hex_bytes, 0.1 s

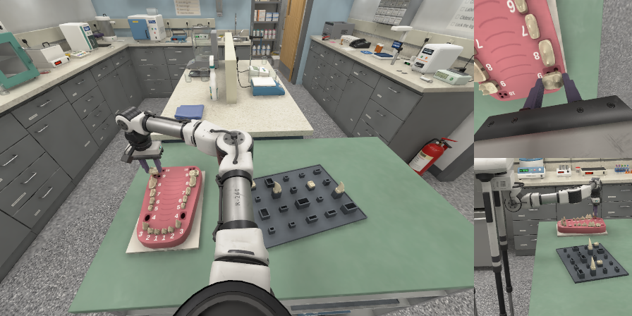R -332 512 501, 0 100 0, -100 0 -7, 37. Base. Head -3 42. Camera 609, 0 67 74, 100 0 0

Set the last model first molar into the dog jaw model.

80580184C800800800C1B800800800800800
